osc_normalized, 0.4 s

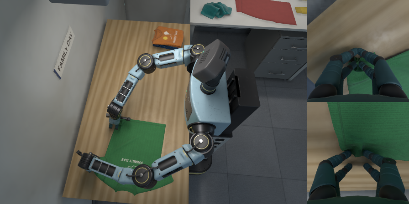R 537 22 798, 17 -1 -99, 7 100 0, 25, tips 18 -22 130, 19 19 130, -19 22 131, -19 -22 131. L 626 285 816, 16 -11 -98, -58 -81 0, 0, tips 19 4 131, 19 -5 133, -19 -9 132, -19 8 131. Base. Camera 263 468 2039, 3 -44 -90, -100 -6 0

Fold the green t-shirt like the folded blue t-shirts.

[0.000, 0.000, 0.000, 0.000, 0.000, 0.000, 0.14, 0.005, -0.027, 0.011, 0.000, 0.033, 0.003, 0.000, 0.000, 0.000, 0.000, 0.000, 0.000, 0.000, 0.000, 0.000, 0.000, 0.000, 0.000, 1.00, 0.000, 0.000, 0.000, 0.000, 0.000, 0.000, 0.000, 0.000, 0.000, 0.000, 0.000, 0.000, 0.000, 0.000, 0.000]
